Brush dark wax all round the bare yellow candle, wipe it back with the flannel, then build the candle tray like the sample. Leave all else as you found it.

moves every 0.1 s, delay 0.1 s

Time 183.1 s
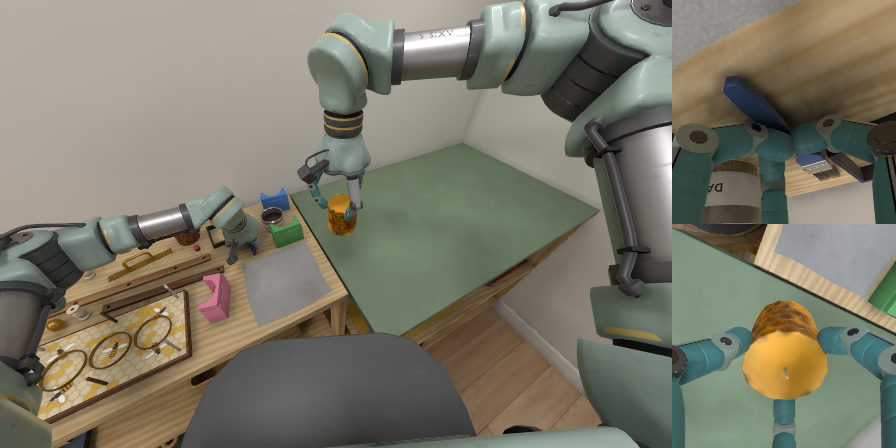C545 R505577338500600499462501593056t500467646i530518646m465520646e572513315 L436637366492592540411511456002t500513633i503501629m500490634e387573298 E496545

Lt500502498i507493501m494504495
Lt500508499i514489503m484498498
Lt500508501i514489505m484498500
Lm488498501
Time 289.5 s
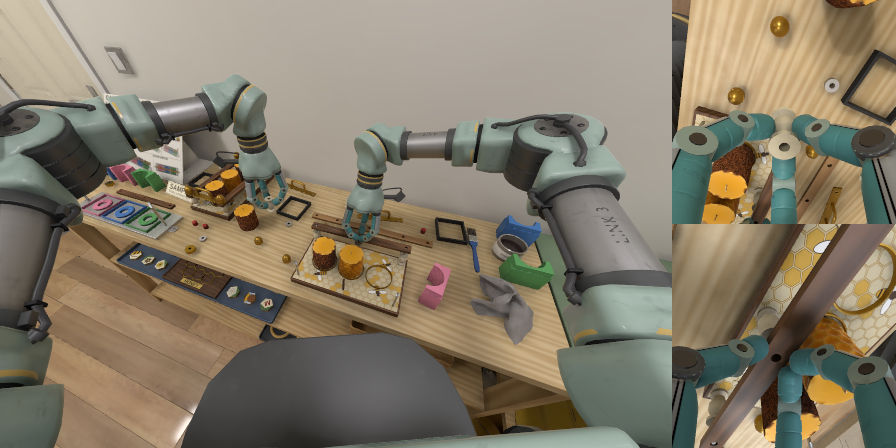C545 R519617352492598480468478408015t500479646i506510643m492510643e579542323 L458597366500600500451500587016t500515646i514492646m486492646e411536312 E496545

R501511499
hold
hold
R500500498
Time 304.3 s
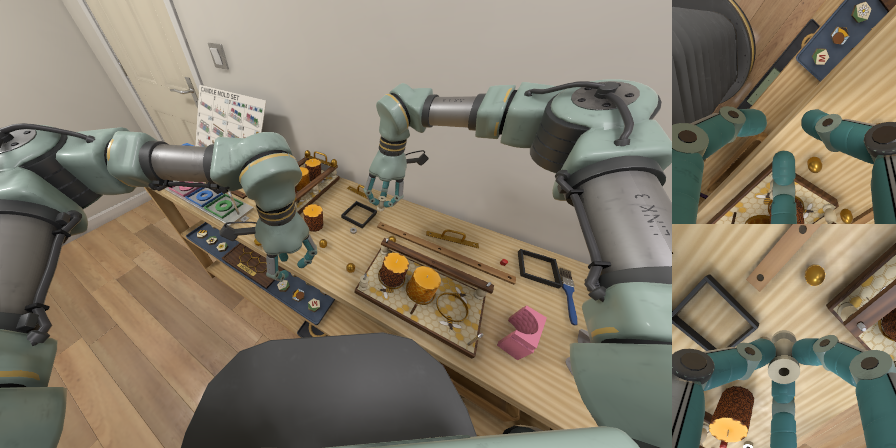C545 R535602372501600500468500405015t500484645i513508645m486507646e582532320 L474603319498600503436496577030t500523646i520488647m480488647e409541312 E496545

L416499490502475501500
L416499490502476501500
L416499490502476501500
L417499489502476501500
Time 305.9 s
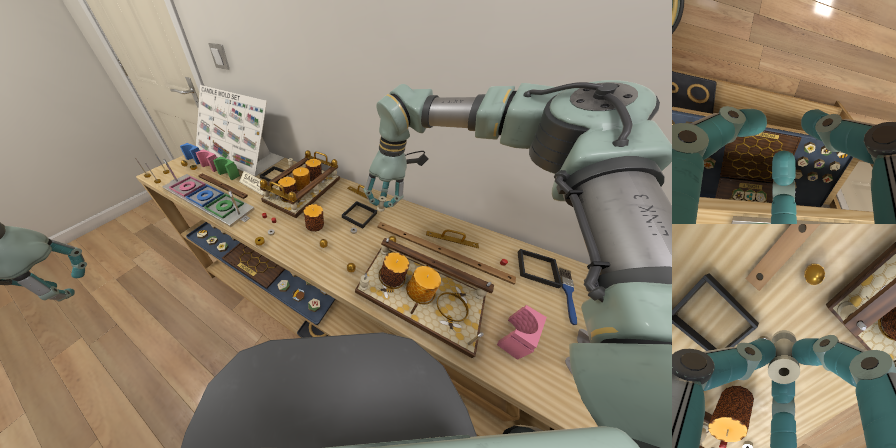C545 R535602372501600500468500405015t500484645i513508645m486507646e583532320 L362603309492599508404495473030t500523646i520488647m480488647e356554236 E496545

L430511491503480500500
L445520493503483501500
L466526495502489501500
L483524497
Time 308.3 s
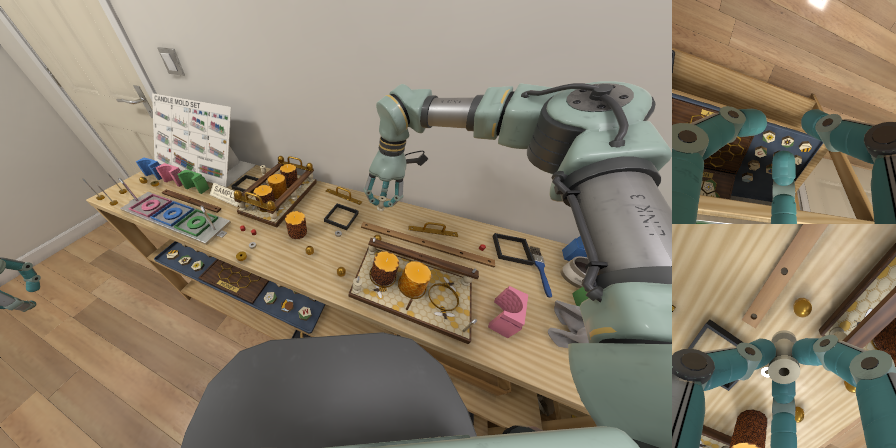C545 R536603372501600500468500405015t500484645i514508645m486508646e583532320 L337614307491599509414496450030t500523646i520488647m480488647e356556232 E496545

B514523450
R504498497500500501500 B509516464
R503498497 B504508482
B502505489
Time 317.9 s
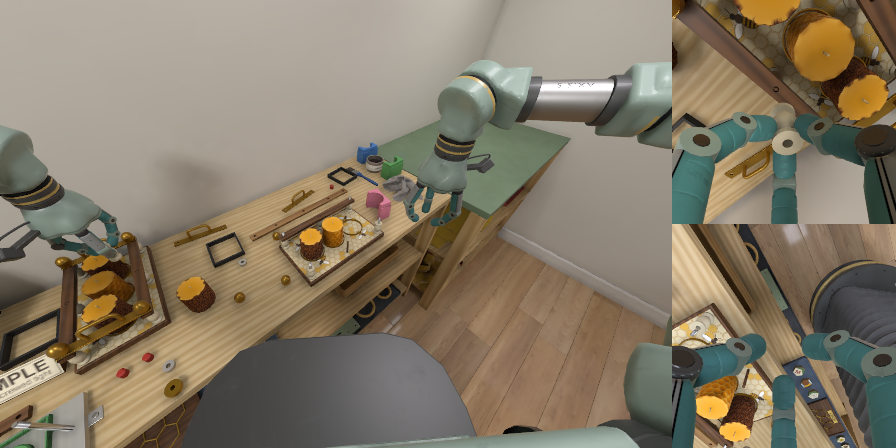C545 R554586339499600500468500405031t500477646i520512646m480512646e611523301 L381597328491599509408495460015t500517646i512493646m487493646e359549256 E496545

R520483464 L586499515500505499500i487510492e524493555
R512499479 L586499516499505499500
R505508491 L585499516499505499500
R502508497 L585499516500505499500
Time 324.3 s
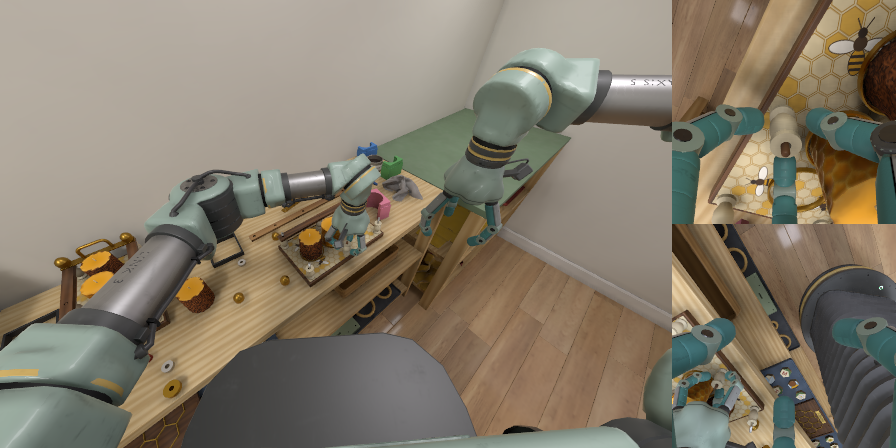C545 R559583328500600500468500405077t500453646i540523646m460523646e619522291 L510626352495600506401496485039t500528646i525487646m477488646e448564321 E496545

hold
Lt500501501
hold
L499493499
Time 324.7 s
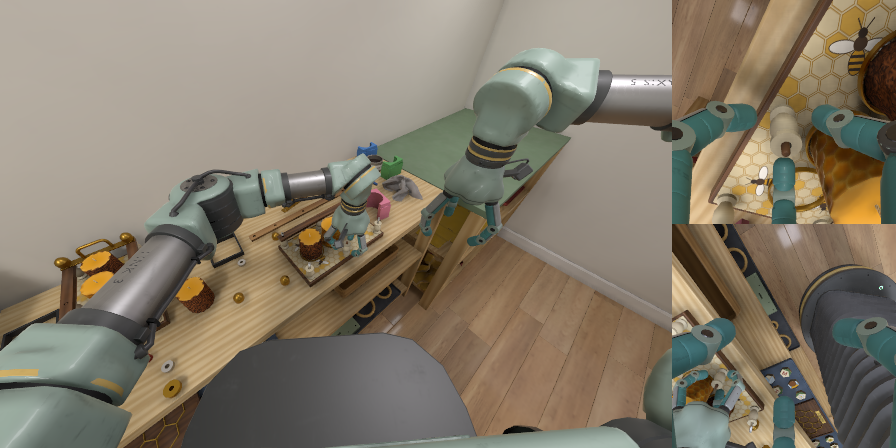C545 R559583328500600500468500405077t500453646i540523646m460523646e619522291 L510626352495600506401496485046t500531647i527485646m474485647e448564321 E496545

L499484499
L499470499
L499455498
L496443498499505500500
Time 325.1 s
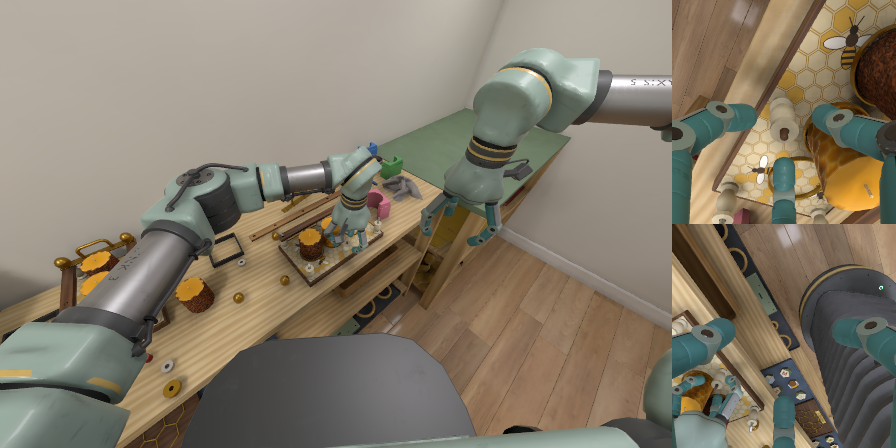C545 R559583327500600500468500405077t500453646i540523646m460523646e619522291 L510619352495600507401496485046t500531647i527485646m474485647e448559322 E496545

L490436496499513500500
R496500501500499500500 L480442494498525501500
R489503505500498500500 L470456491498537502500
R478509513500496500500e481499520 L463474489497545502500
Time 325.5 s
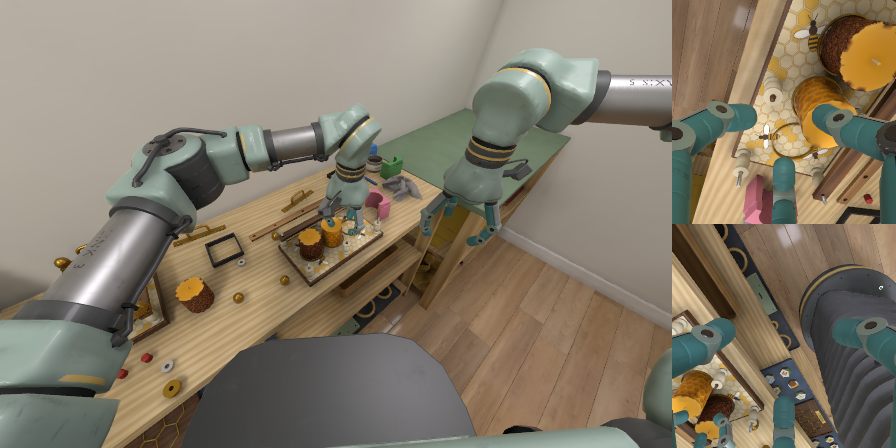C545 R559584328500600500468500405077t500453646i540523646m460523646e619522291 L506601351496600506400495502046t500531647i527485646m474485647e444548322 E496545

R466515521500494500500 L460487489497550502500
R455521530500492500500 L459495489497551502500
R446525536500490500500 L460498489497552502500
R441528540501489500500 L460499488497552503500
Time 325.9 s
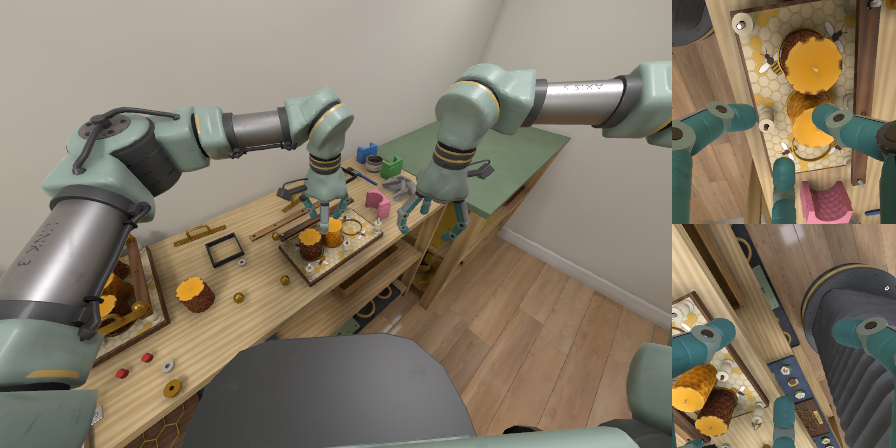C545 R548589336500600500475500403077t500453646i540523646m460523646e611522300 L494597348496600506417494555046t500531647i527485646m474485647e432540320 E496545

R438530541501489500500 L460498488497552502500
R440529539501489501500 L460498488497552502500
R445526536501490501500 L459498488497551502500
R455521529501491501500 L460499488498552502500
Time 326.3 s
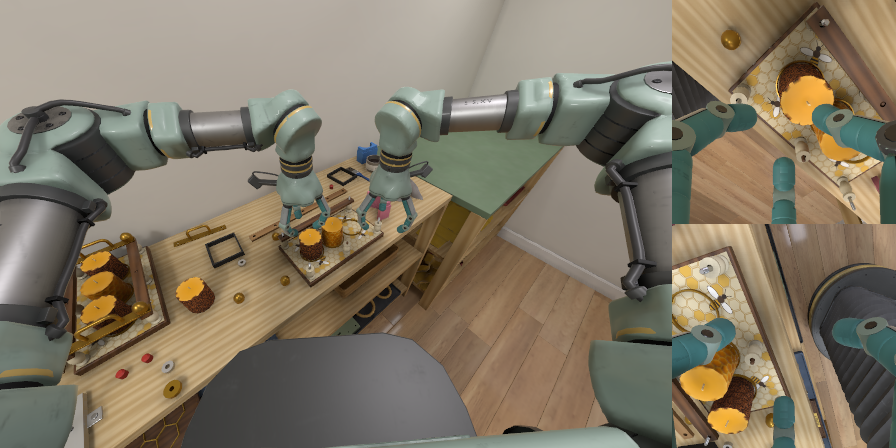C545 R529599350500600499488499401077t500453646i540523646m460523646e591527314 L481597344497600504463495593046t500531647i527485646m474485647e419537315 E496545

R467515522501494500500 L460499488498552502500
R479509513501496500500 L461498488498552501500
R489504506 L461498488497552501500
L461498488498552502500
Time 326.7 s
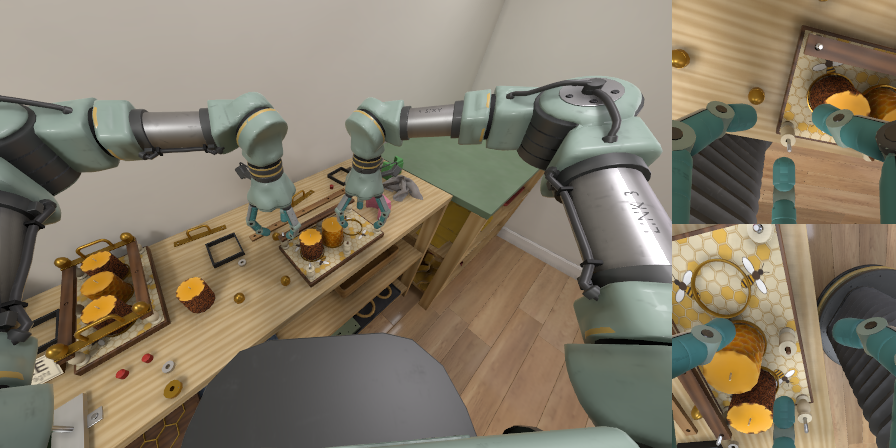C545 R518605357500600500495500400077t500453646i540523646m460523646e578531321 L468597341497600504521497598046t500531647i527485646m474485647e407533310 E496545

L461499488498552502500
L461499488498552501500
L461499489498552501500
L460499489498552501500
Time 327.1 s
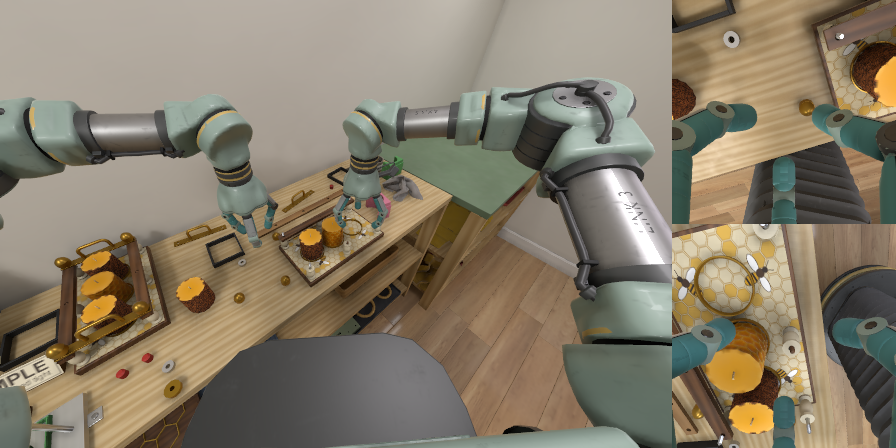C545 R517605358500600500495500400077t500453646i540523646m460523646e577532321 L455597338498600503572499569046t500531647i527485646m474485647e396531303 E496545

L460499489498552501500
L461498488498552501500
L461498488498552501500
L461498488499552501500
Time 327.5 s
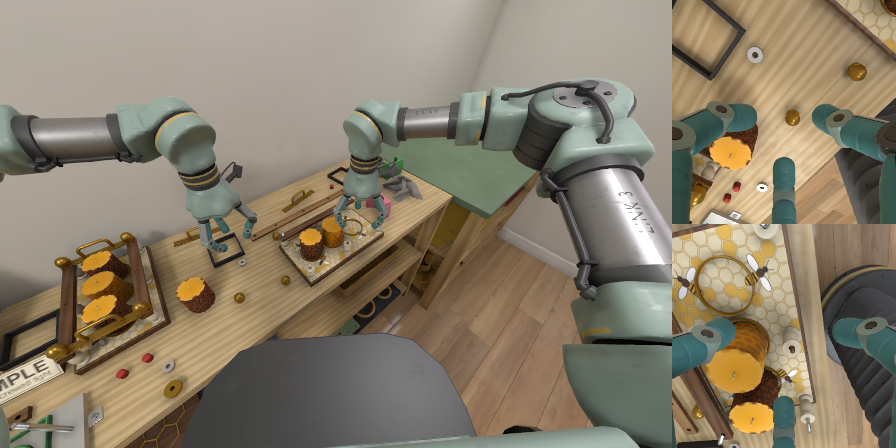C545 R518605358500600500495500400077t500453646i540523646m460523646e577532321 L441597335499600502599501516046t500531647i527485646m474485647e386530294 E496545

L461499489499552500500
L462499489499552500500
L462499488498552500500
L462498488499552501500
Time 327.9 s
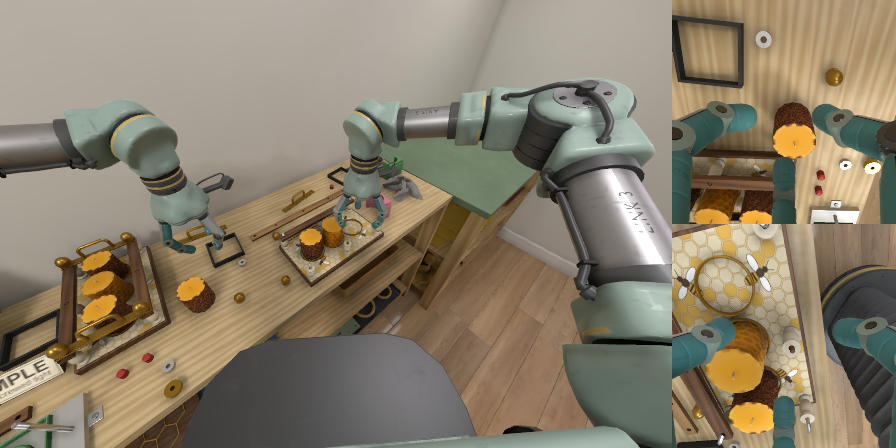C545 R518605358500600500495500400077t500453646i540523646m460523646e577532321 L428597331499600502591501458046t500531647i527485646m474485647e378529284 E496545

L461498488499552501500
L463499489499550500500
L466501490499546500500
L474506492499537500500
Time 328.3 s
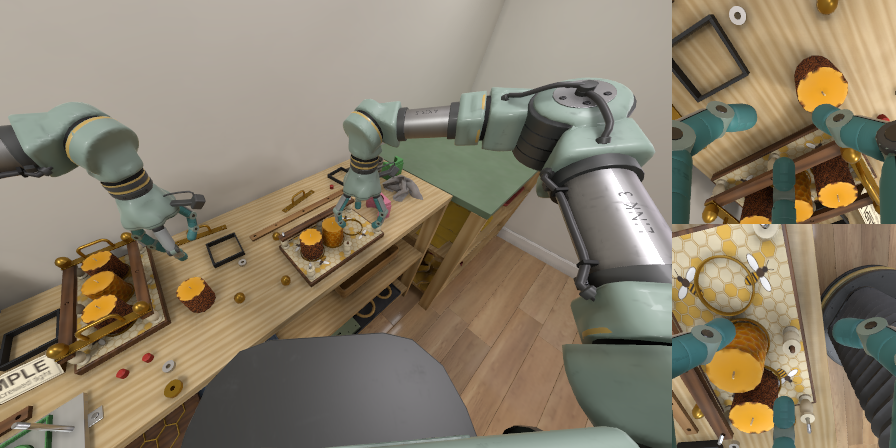C545 R518605358500600500495500400077t500453646i540523646m460523646e577532322 L414597328500600501547500412046t500531647i527485646m474485647e370530273 E496545

L483513494499525500500
L491515496500514501500
L496510498500507501500
hold
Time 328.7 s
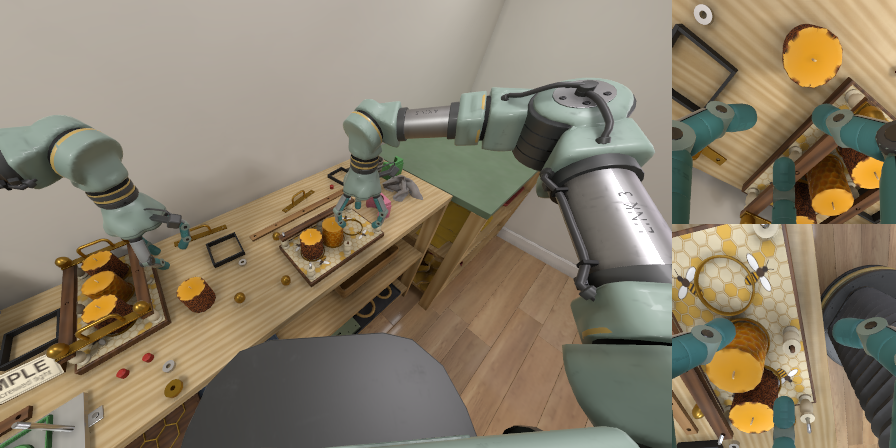C545 R518605358500600500495500400077t500453646i540523646m460523646e577532322 L409601327500600500527500404046t500531647i527485646m474485647e368532270 E496545

hold
hold
hold
hold
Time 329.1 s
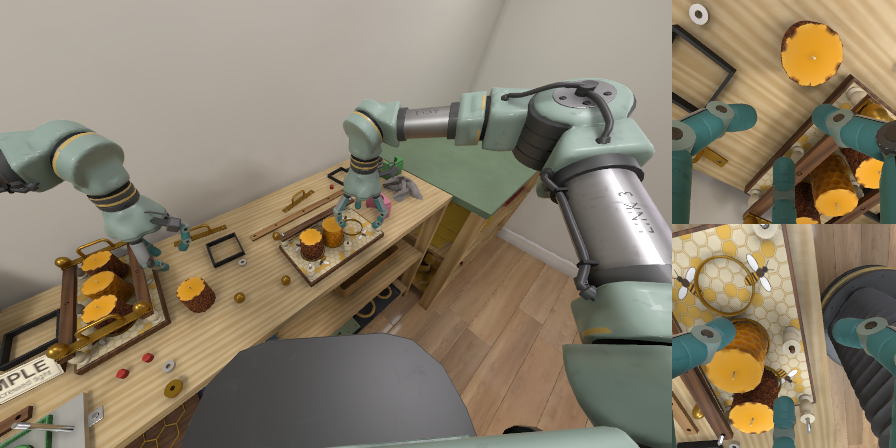C545 R518605358500600500495500400077t500453646i540523646m460523646e577532322 L409602326500600500525500403046t500531647i527485646m474485647e367533270 E496545

L502498499
R503499499 L503498499
L504498499
hold
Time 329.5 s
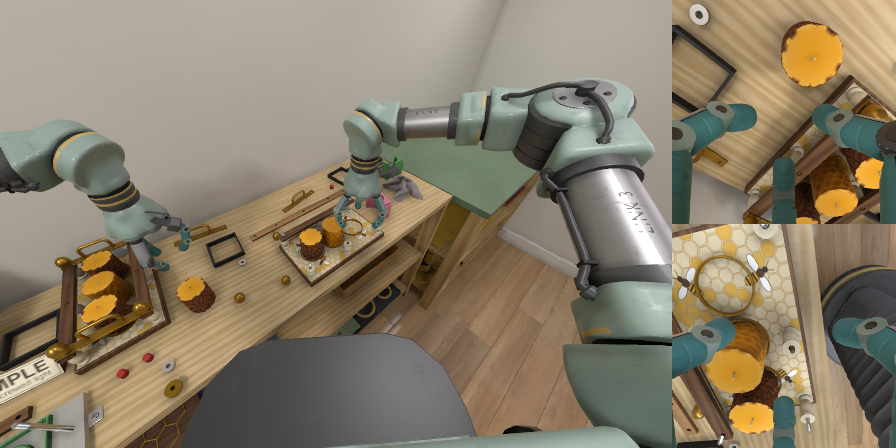C545 R518605358500600500495500400077t500453646i540523646m460523646e577532321 L409602327500600500525500403046t500531647i527485646m474485647e368533270 E496545

hold
hold
hold
B497504506
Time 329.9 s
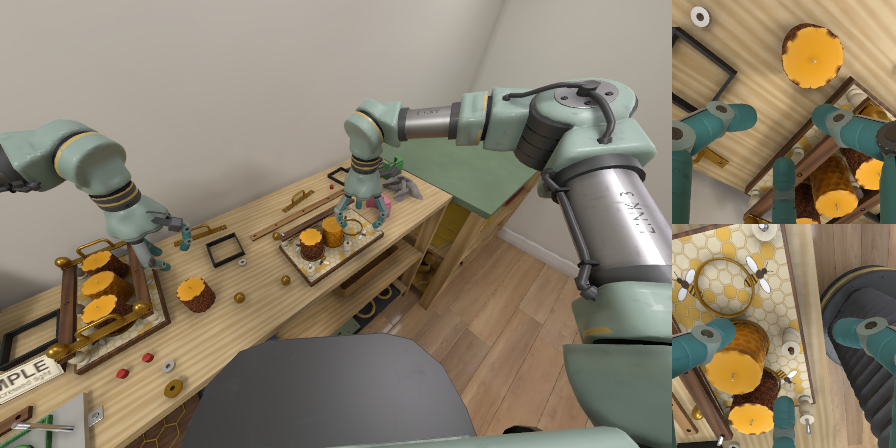C545 R518605358500600500495500400077t500453646i540523646m460523646e577532321 L409602327500600500525500403046t500531647i527485646m474485647e368533270 E496545

B491515519
B483529536
B476539549
B472543555
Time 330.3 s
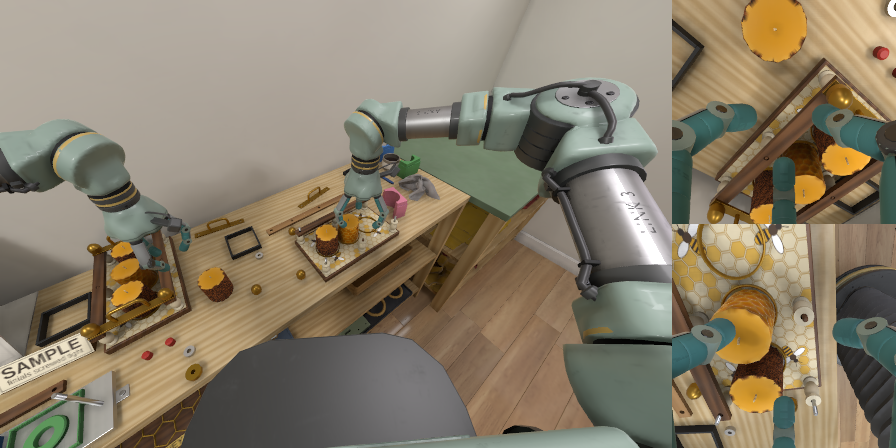C546 R517606357499600500495500400077t500453646i540523646m460523646e578532319 L408601325499600500525500403046t500531647i527485646m474485647e367533272 E496545

B474540552
B480532541
B488519524
B495508511
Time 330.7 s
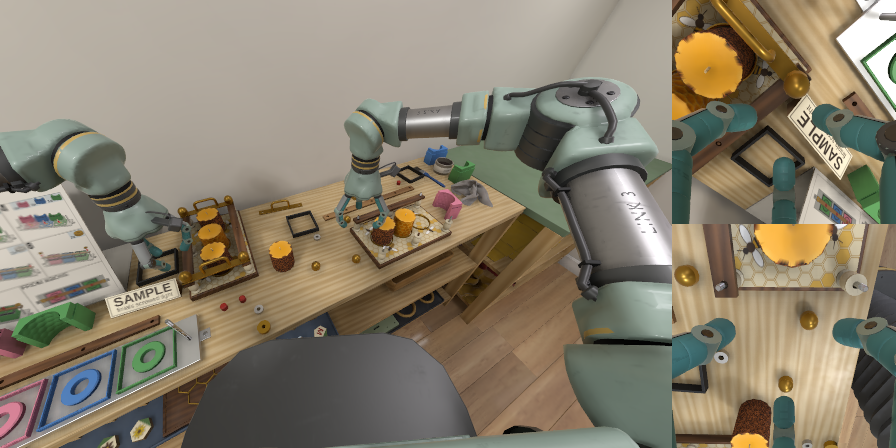C545 R520604358501600501495501400077t500453646i540523646m460523646e583532323 L411602327501600501526500403046t500531647i527485646m474485647e373533274 E496545

B496511515
B491525529
B485539543
R484492491 B482547551
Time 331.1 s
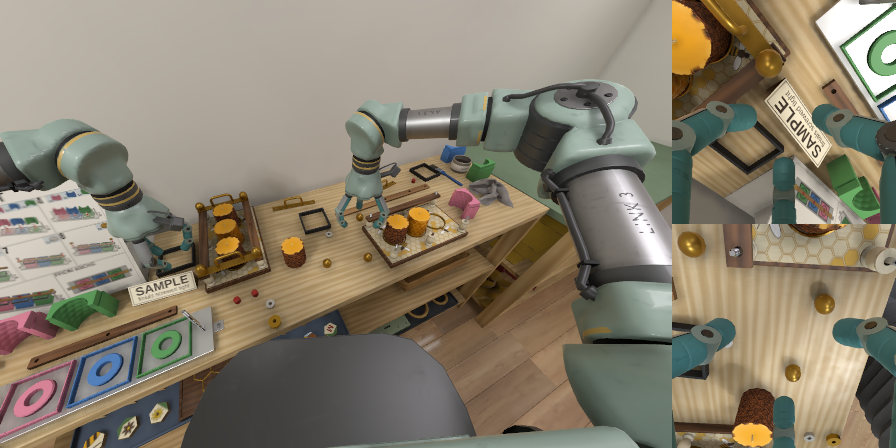C546 R516606357499600499495499400077t500453646i540523646m460523646e572532319 L407601325498600499525500403046t500531647i527485646m474485647e363533267 E496545

B482547551
B484540543
B489527530
B495511514
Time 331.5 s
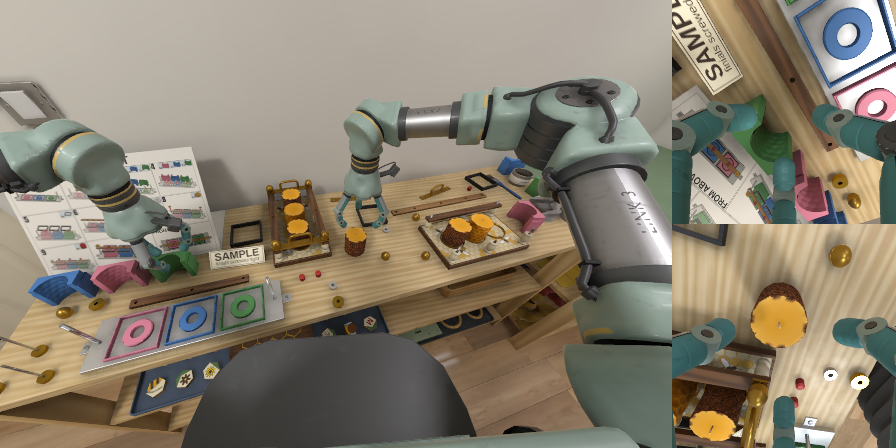C545 R520604358502600501495501400077t500453646i540523646m460523646e585531322 L411603327501600501526500403046t500531647i527485646m474485647e374533273 E496545

hold
hold
hold
hold
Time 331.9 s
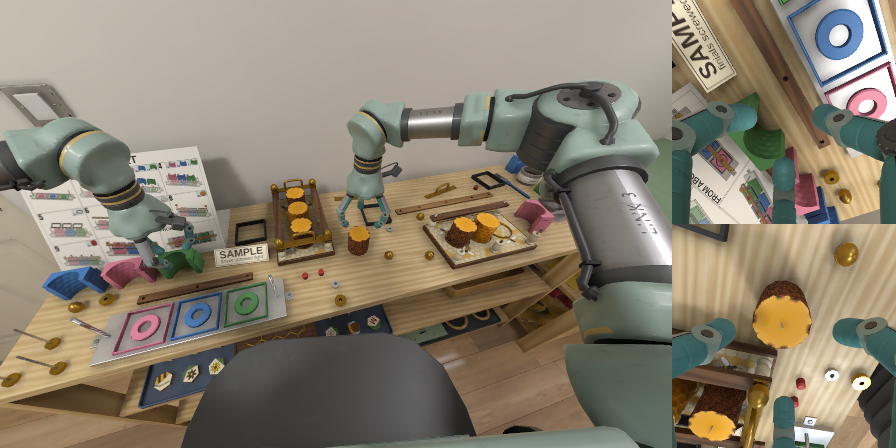C545 R519606358499600500495500400077t500453646i540523646m460523646e576532321 L410601327499600500525500403046t500531647i527485646m474485647e367532271 E496545

hold
hold
hold
hold
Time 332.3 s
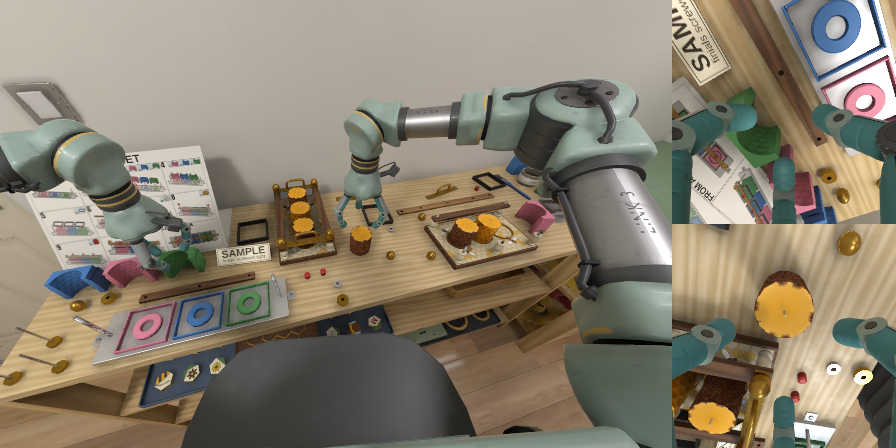C545 R518605358500600500495500400077t500453646i540523646m460523646e578532322 L410602327500600500526500403046t500531647i527485646m474485647e368533271 E496545

hold
R501499499
hold
hold
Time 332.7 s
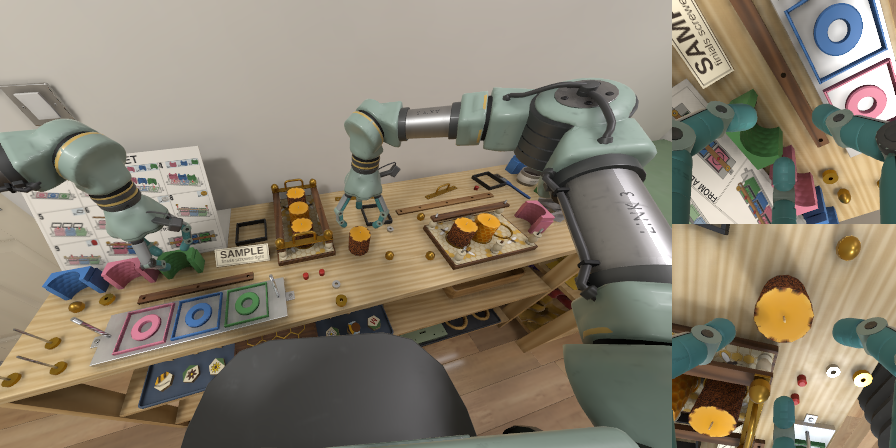C545 R518605358500600500495500400077t500453646i540523646m460523646e577532321 L409602326500600500525500403046t500531647i527485646m474485647e368533270 E496545

L501505500
L503513501
L503526502500501500500
L503537503
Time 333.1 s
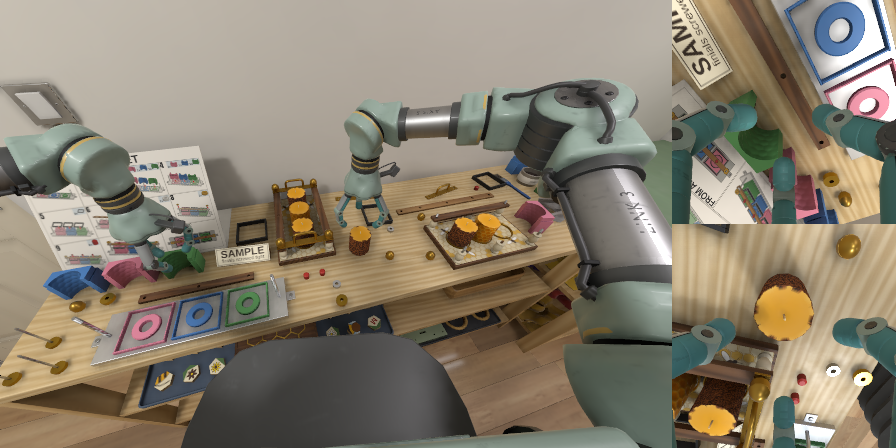C545 R518605358500600500495500400077t500453646i540523646m460523646e577532321 L410605327500600500525500403046t500531647i527485646m474485647e368534271 E496545

L503543503
L503543503
L503536502
L502526501
